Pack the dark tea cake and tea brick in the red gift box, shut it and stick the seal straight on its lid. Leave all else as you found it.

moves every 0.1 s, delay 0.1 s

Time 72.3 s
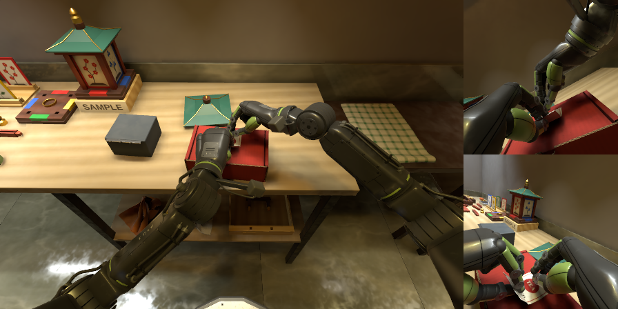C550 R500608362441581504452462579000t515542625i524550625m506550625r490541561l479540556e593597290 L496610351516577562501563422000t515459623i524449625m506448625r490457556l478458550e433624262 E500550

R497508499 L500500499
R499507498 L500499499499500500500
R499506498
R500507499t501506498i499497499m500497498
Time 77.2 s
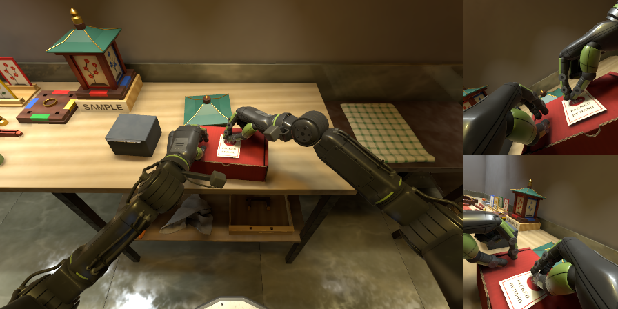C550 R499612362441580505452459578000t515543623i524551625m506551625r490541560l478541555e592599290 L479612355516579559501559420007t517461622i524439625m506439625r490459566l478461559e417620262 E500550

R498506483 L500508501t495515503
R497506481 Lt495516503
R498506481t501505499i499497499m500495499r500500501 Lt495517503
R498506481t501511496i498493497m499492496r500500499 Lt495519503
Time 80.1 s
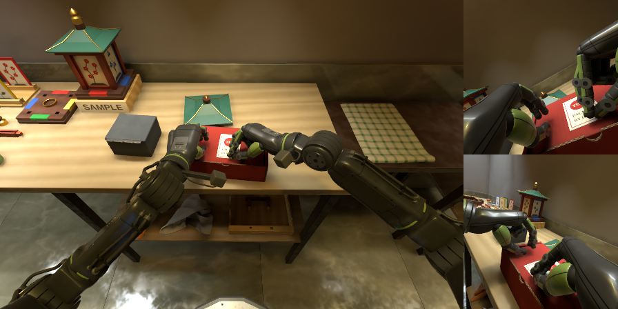C550 R502612347440580505452459577000t514543623i524549625m506556628r490541560l479540555e600601280 L479611355517578560502560420012t516466623i524439625m506439625r490459566l478461559e417620262 E500550

R508473502498503501500t501476501i501526502m500520500r500501503 L494486498498502500500e489491509
R516470504497507502500t501474501i501527501m500524500r500501503l500500502 L489482497499505499500t497537495
R524475506496510503500i500520498m500519499r500500502l500500502 L480482497501509498500t499521496
R531482507495513504500i499511498m500510499r500500502 L474484496503512496500t501503499
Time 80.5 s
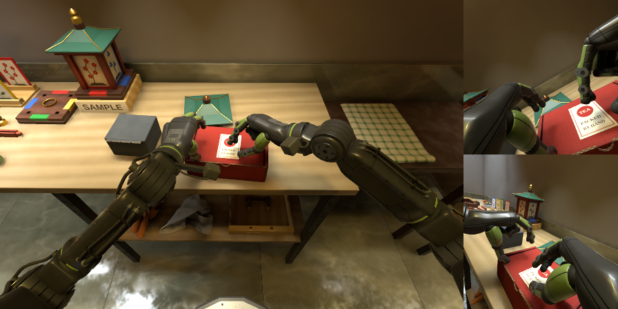C550 R506603347440580505456462581032t515523625i525569628m506570626r490542563l478540557e602598281 L477605355519579558499559419071t511507622i524421625m506421625r490459566l478461559e413617265 E500550

R534485507494514505500r500499501l500500501 L471485496504512495500t503484502
R534486507494514505500i499502499r500499501l501500501 L471486497503512494500t504476503
R533487508494513504500r500499501 L473488497503512495500t503478502
R529488507495512504500 L476490498503511496500t502486501
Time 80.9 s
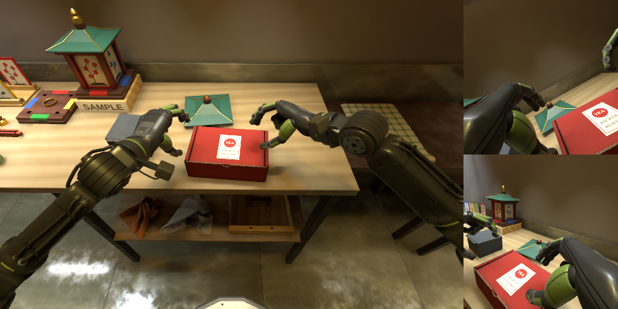C550 R520596351436576511476466591051t515514625i524580626m506579625r490541565l478540558e609596276 L466599354534575557489563423064t513500623i524421625m506421625r490459566l478461559e394606259 E500550

R523490505496509503500t500501500l500499501 L482492499502508496500
R516493503497506502500 L487493499501505497500
R509496502499503501500 L493496499501503499500
R503498500500501500500
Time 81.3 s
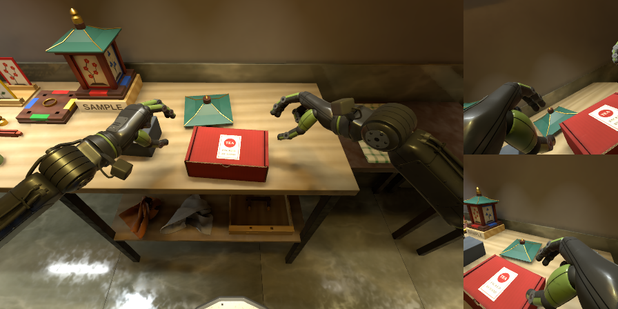C550 R530592354435574515490472595051t515514625i524580625m506579625r490541566l479539560e614593273 L458595353545571554483566427051t515486624i524421625m506421625r490459566l478461559e382593254 E500550

hold
hold
hold
hold
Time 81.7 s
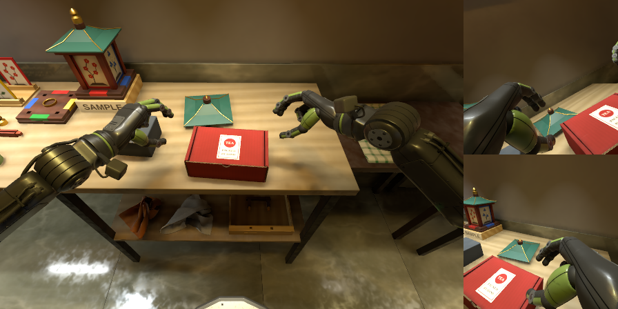C550 R531592354435574516491472596050t515514625i524580625m506579625r490541566l478539560e614593273 L457595353546571554483567428051t515486624i524421625m506421625r490459566l478461559e381592254 E500550

hold
hold
hold
hold
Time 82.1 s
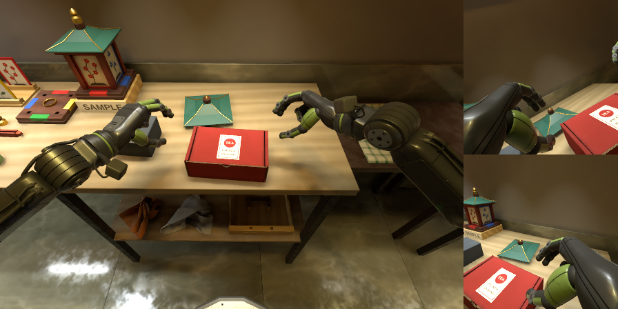C550 R531592354435574516491472596050t515514625i524580625m506579625r490541566l478539560e614593273 L457595353546571554483567428051t515486624i524421625m506421625r490459566l478461559e381592254 E500550

done
